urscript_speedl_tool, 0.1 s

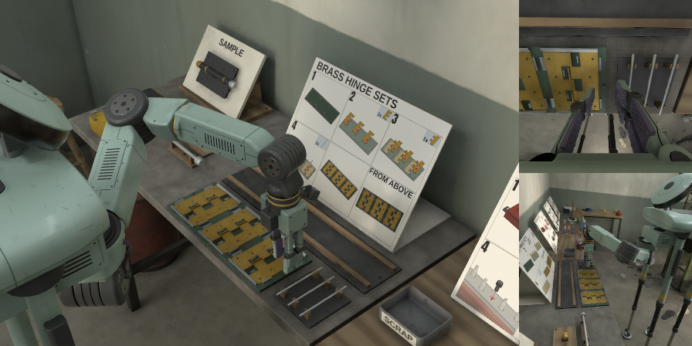R 5 963 1034, 0 100 0, 61 0 -79, 36. Camera 1025, -3 59 81, 100 5 0

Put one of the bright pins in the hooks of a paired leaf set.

speedl(in_tool([-0.001, 0.242, 0.000, 0.00, 0.00, 0.00]), a=5)
rq_move(179)
